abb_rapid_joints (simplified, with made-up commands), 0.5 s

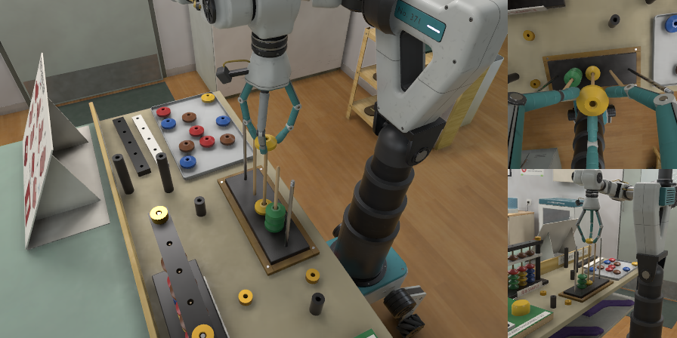R joints 90 36 -77 125 -85 101 35, 336 -55 251, 0 1 -100, -59 -81 -1, 39, tips 0 -26 199, 23 13 199, -22 13 199. Torso joints 359. Base. Camera 607 465 765, -30 -63 -71, -91 42 0
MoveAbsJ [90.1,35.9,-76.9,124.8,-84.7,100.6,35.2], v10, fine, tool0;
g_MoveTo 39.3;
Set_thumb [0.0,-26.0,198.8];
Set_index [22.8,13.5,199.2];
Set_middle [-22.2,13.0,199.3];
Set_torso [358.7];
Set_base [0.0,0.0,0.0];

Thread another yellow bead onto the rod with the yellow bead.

MoveAbsJ [87.4,35.5,-79.4,124.4,-87.8,99.6,34.9], v50, fine, tool0;
g_MoveTo 24.3;
Set_thumb [0.0,-14.0,195.8];
Set_index [5.7,3.4,193.4];
Set_middle [-3.2,4.0,193.3];
Set_base [0.0,-0.1,0.0];
